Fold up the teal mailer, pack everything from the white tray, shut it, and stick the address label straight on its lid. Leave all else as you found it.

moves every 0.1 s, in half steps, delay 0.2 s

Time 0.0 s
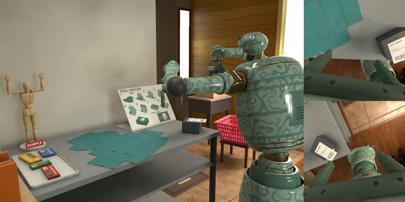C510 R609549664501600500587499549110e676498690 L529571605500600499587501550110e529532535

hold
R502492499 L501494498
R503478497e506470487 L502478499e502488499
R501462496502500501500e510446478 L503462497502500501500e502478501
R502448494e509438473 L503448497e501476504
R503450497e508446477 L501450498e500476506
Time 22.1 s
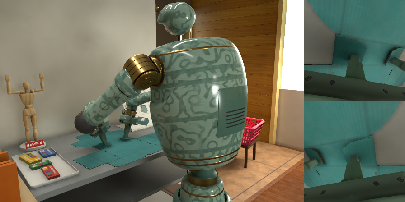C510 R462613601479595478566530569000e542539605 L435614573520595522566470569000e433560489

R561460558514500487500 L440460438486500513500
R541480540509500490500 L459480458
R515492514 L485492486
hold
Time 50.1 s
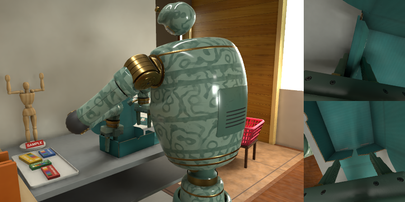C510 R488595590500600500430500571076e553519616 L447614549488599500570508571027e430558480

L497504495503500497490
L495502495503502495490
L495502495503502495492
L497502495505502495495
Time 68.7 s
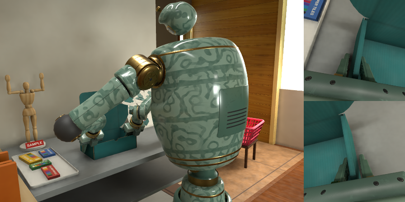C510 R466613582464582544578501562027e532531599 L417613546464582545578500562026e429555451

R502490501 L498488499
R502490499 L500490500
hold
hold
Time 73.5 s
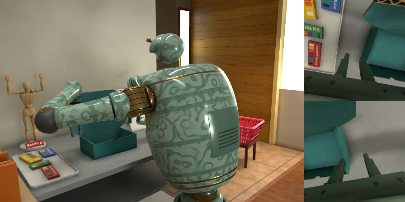C510 R479587591488599510573502568071e550522625 L404591531500600501576499565026e410551459

R574478563527480524500 L374534462499490502540
R549486540517488515500 L374542499499488502500
L378550530499488502500
L389552543499490504500
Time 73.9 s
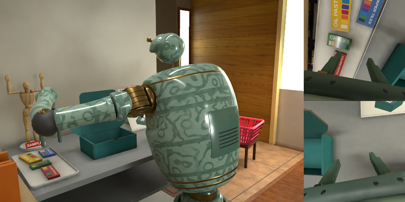C510 R495582605467591525561501579075e574525631 L378597520501600500571499570074e410553459

R500500500 L401546546501492504500
L429532535501494504500
L468514518
hold
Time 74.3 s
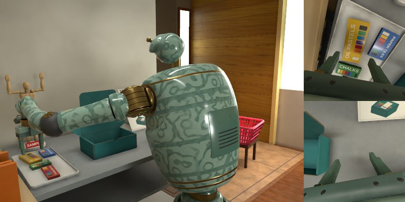C510 R495582605466591525560500580075e574525631 L357607528502600501566498575074e409558477

hold
L500500500
L502508499
L507520498
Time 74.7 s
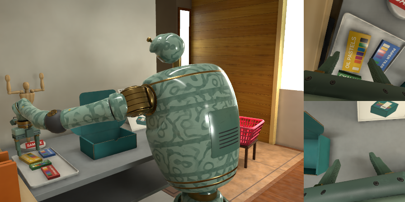C510 R496582605467591525560500580075e574525631 L353608530500600500565499576074e409558484

L507530498
L504536499
L502532499
L501516498
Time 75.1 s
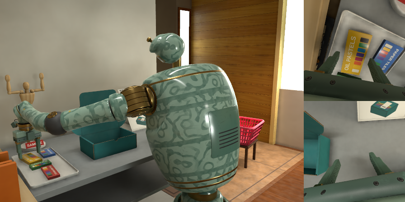C510 R496582605467591525560500580075e574525631 L354613530500600500566500576074e409560483

L500504500500500500475
L500502500
hold
hold
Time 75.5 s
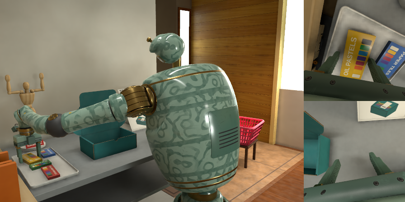C510 R496582605467591525560500580075e574525631 L354617529500600500565499576057e410561483

hold
hold
L517454490
L539410479500502500500
R502496499502500501500 L571410459500506500500
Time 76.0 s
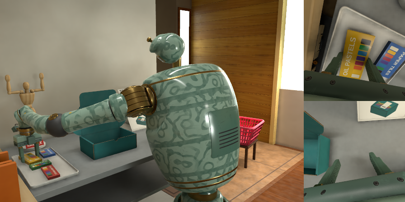C510 R495582605467591525560500580075e574525631 L355614529500600500565500576057e409561480

L599440446501506498500
L616456444499508496500
L622458454499508496500
L626462484499508496500
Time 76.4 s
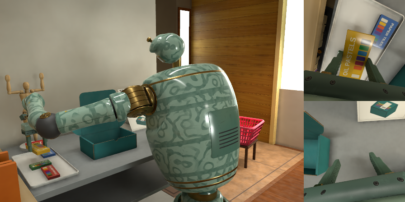C510 R496582605466591526560500580075e574525631 L374599520498600501569501573057e411554457

L628466518499508496500
L621474549499508496500
L614480568499508498500
L609486579499508498500
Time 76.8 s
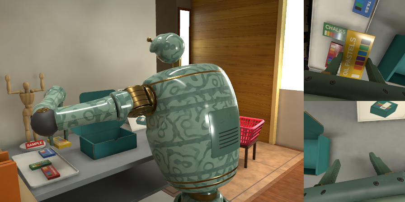C510 R496582605467591526561500580075e574525631 L400592523499600501573500569057e412549452

L605490586
L604494590501504498500
L602496591500506500500e497514621
L600498591
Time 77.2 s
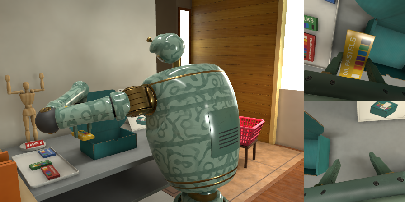C510 R496582605467591526561500580075e574525631 L422591541500600500575500566057e408552473

L600500591502504499500
L598504590502506499500e528508619
L589518586e538520612
L559552559e536546566
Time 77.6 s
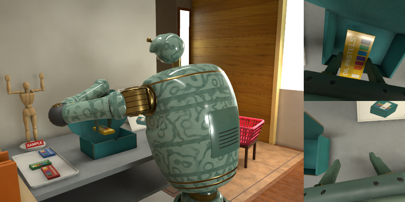C510 R496582605467591526561500580075e574525631 L443591561500600499578500563057e411554499

L528586528502502499500e530572518
L507602506e526588488
L500600500e526584480
L500572500
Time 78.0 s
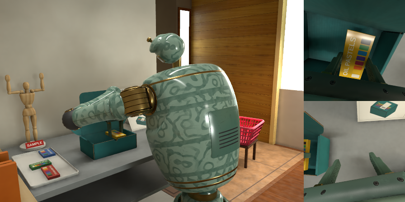C510 R496582605467591526560500580075e574525631 L451607569500600500579500562057e417567507

L498538499
L499514498
hold
hold
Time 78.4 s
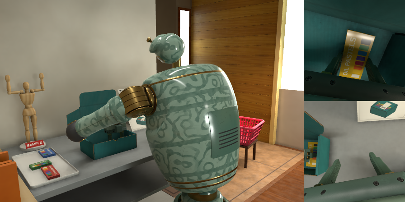C510 R496582605466591526560500580075e574525631 L451617570500600500579500561057e420574506

L501500498500500500515
hold
hold
hold
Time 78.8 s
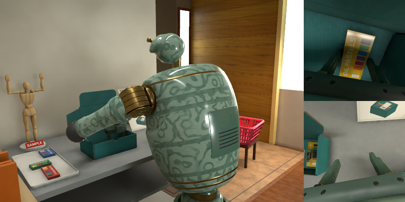C510 R496582605467591526560500580075e574525631 L451617570500600500579500561072e420575505

L500490500
L500446500
L499398498
L490378489e468406510
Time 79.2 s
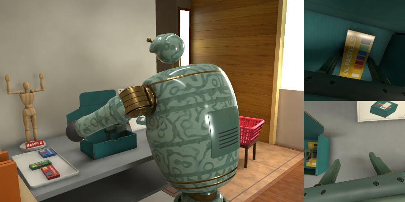C510 R496582605467591526560500580075e574525631 L451613570500600501579500561072e419571506

L482386474498500499500e469414492
L452424448e464442449
L426468420e463476405
L415492407e471496383
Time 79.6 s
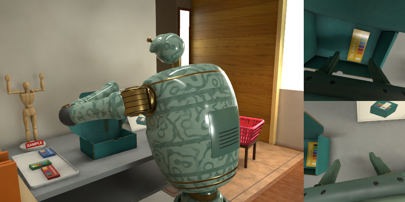C510 R496582605466591526560500580075e574525631 L446591564500600501579500562072e412554502

L414498404e481498377
L414500404e491498378
L412502404500502500500
L411502406
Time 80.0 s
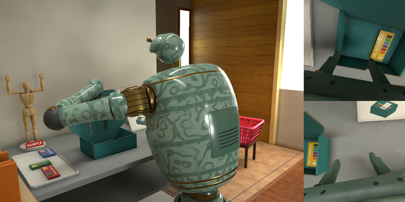C510 R496582605466591526560500580075e574525631 L428590544500600501579499561072e408554477

L412506402498502501493
L421522402
L428540404
L433550403499500502500
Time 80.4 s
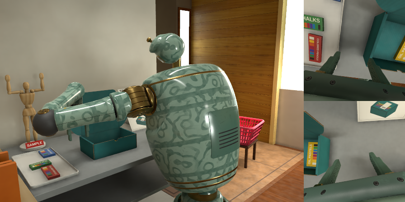C510 R496582605466591526560500580075e574525631 L412592526501600500580499560065e410551458

L437552404
L439554405
L441552412501502502500
L464532443
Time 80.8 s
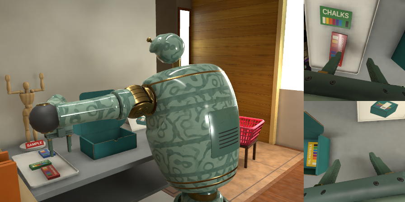C510 R496582605466591526560500580075e574525631 L396604502501600500580500560065e419539435

L489508478
hold
hold
hold
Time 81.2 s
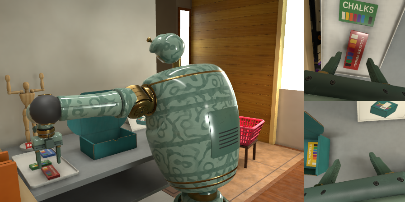C510 R496582605466591526560500580075e574525631 L392608495500600500580500560065e422534431

hold
L501500502
R500498500
hold
hold
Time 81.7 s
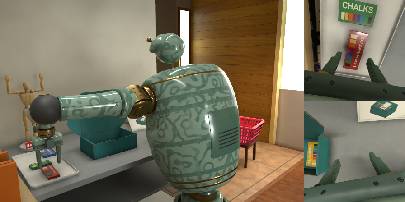C510 R496582605467591526560500580075e574525631 L392609495500600500580500560065e422535432

hold
L499514502
L498528501
L498536501
L500534500
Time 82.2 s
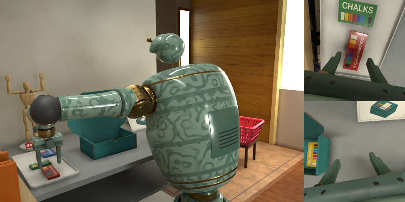C510 R496582605466591526560500580075e574525631 L392611495500600500580500560065e421536432

L502524501500500500500
L501510498500500500473
L500504500
hold
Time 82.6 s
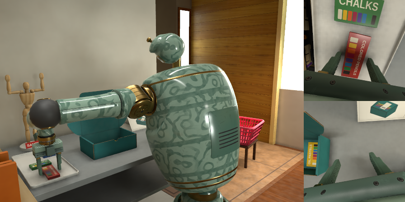C510 R495582605466591526560500580075e574525631 L391617496500600500580500560065e420538433

hold
hold
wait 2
L511452511
L525406530
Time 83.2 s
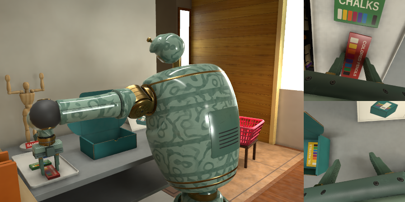C510 R496582605466591526560500580075e574525631 L391617495500600500580500560047e420539433

L547402556
L568428580499498498500
L575442591
L576446595
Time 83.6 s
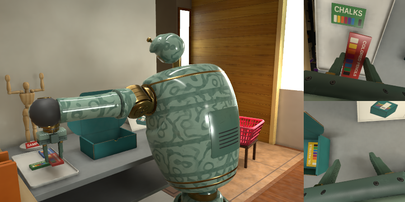C510 R496581605466591526561500580075e574525631 L398601504500600500580500560047e418541437

L574456601500498500500e461550608
L570472608
L569484614
L567494613
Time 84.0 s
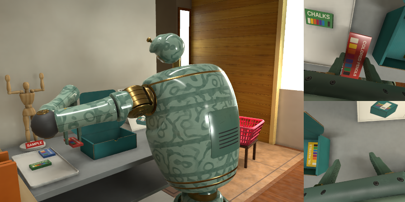C510 R496582605467591526561500580075e574525631 L414591526500600500579500561047e410553459

L570506610
L569522597e513528615
L549554565e521552570
L522586527e524572519
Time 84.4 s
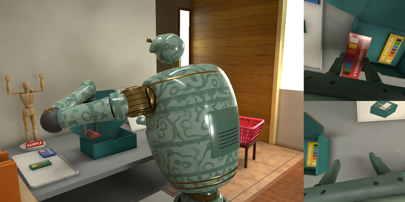C510 R496582605467591526561500580075e574525631 L428592550500600499579501561047e409557486

L505602503e527580491
L500600500e529576483
L501570498e523552485
L501538496
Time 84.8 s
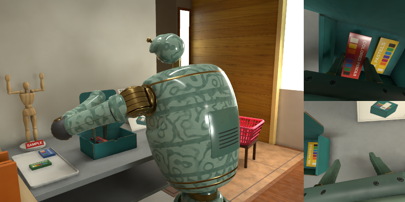C510 R495582605467591526560500580075e574525631 L432610556500600500579500561047e414572488

L499514498
hold
hold
hold
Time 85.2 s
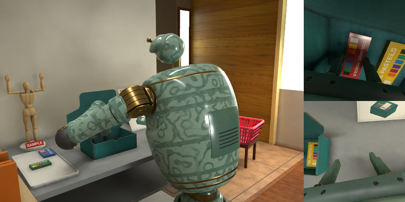C510 R496581605466591526560500580075e574525631 L432617556500600500579500561047e416576487

hold
L501500498500498500515
hold
hold
hold
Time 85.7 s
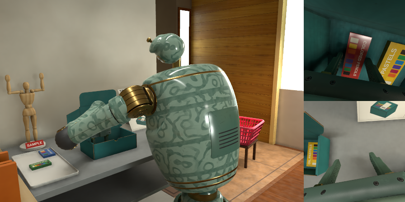C510 R496582605467591526560500580075e574525631 L432618556500600501579500562062e416576486

L501490498
L501444498
L499396498500502500500
L494378492498506499500
L480386480498512499500e474422495
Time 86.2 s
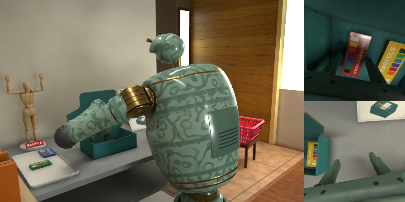C510 R495582605467591526560500580075e574525631 L432610556500600501579500562062e412568488

L455428459500532500500e486460461
L432470438500554500500
L418492426500564500500
L415498423500566500500
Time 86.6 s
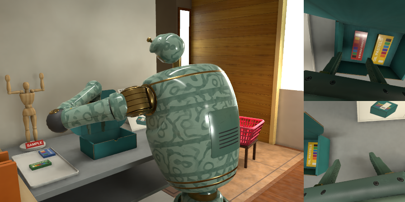C510 R496582605466591526560500580075e574525631 L425591550500600501588500547062e409558480

L411506424499566502500
L411516431499566502500
L409530436499566502500
L407542444499566502500
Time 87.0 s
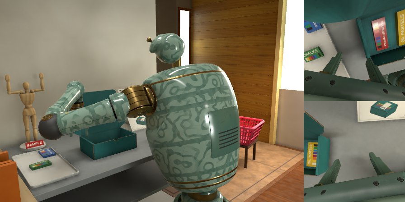C510 R496582605466591526560500580075e574525631 L407591533500600501600500500062e411560463

L408548449499564502500
L408552449499564504500e518538486
L406552448499566504500e517540498
L413546454501562504500
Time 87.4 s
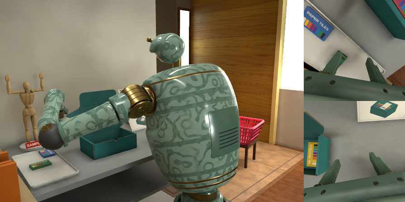C510 R496582605466591526560500580075e574525631 L388600521501600501588499452062e415567457

L448530470499538504500
L483512487
L498502499499502502500
hold
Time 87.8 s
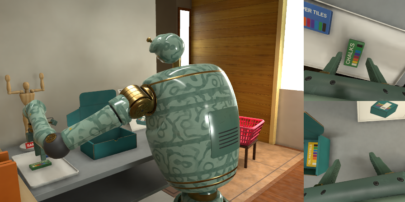C510 R495582605466591526560500580075e574525631 L373608513501600500566500425062e417573459

L500500500
L500500500
L500512500
L500526500
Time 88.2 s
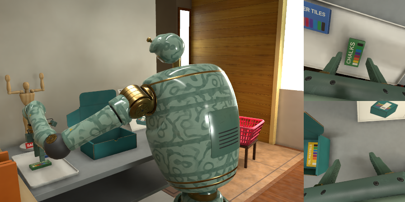C510 R495582605467591526560500580075e574525631 L373609513500600500565500424062e417574459

L500536500
L502538501
L500524500
L500510500499498502473
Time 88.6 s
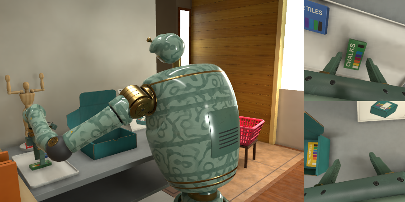C510 R495582605467591526560500580075e574525631 L373615513500600500565500424062e419578460

L500502500
L502502499500500500500
hold
hold
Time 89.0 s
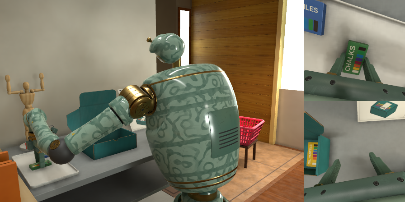C510 R496582605466591526560500580075e574525631 L373617513500600500566500425044e420579460

L510454501500494500500
L524408504500484500500
L545404508500462500500
L567426512501444498500e482434468
L577446521501436496500e487446478
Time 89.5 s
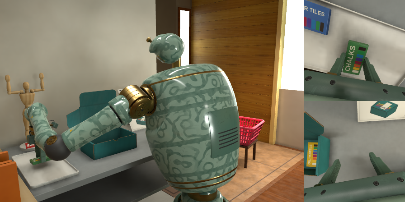C510 R495582605467591526560500580075e574525631 L376605514499600500572501431044e416568455

L582456526501434496500e488454491
L584464535501434496500
L585472546501434496500
L584480556499434496500
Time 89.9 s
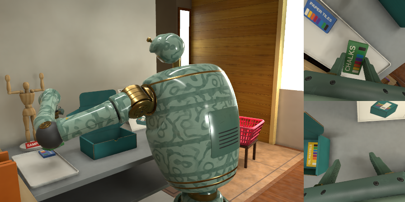C510 R496582605467591526560500580075e574525631 L393594519499600500596501472044e413558453

L587486563499436496500
L589490576501438498500
L592494589501442498500e486502598
L592498597501444498500e493502612
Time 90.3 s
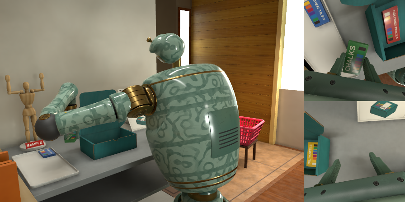C510 R495582605467591526561500580075e574525631 L410591532500600500598500519044e409555465

L587510594500446500500e502504610
L565540567502460501500
L537572539502478499500
L518594517502490499500
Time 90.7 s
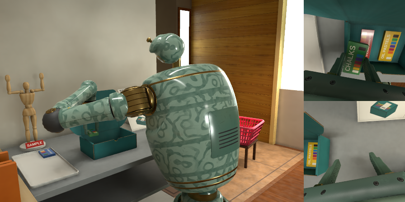C510 R496582605467591526561500580075e574525631 L428593552499600499583501556044e409557486

L505596505
L502570501e520554489
L501536498e512532493
L501512498
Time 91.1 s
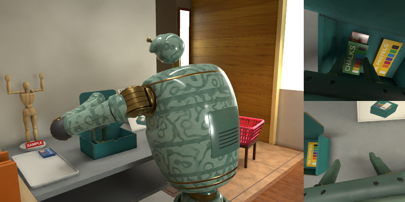C510 R495582605467591526560500580075e574525631 L431612555500600500579500561044e413570487

L501502498
hold
hold
hold
hold
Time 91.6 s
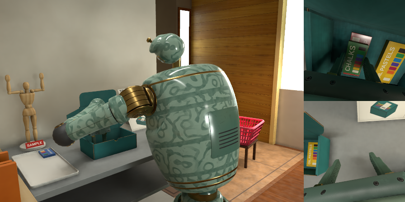C510 R496582605466591526560500580075e574525631 L431614555500600500579500561044e414572486

L499498498
hold
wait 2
L500500500500500500514
hold
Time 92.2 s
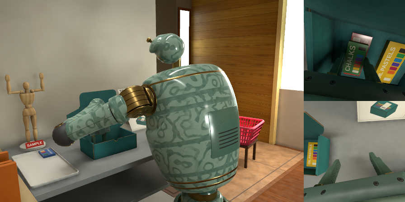C510 R496582605466591526560500580075e574525631 L431614555500600500579500561044e414572486

hold
hold
L502468499
L502414499
L490386489500506500500
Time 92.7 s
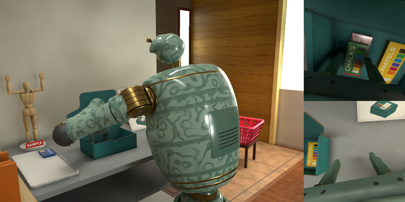C510 R495582605467591526560500580075e574525631 L431614555500600500579500561058e413570486

L472392472500518500500e478430482
L445426450498534499500e484458450
L418466426498550499500e493488417
L403494414500560500500e503506404
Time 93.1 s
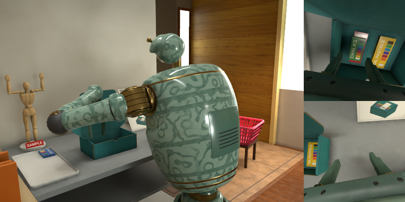C510 R496582605466591526560500580075e574525631 L427592551500600501584500554058e408556482

L398502410500564500500e511510404
L395508414499564502500e515512419
L390516423499564502500e517516438
L390526448499566504540
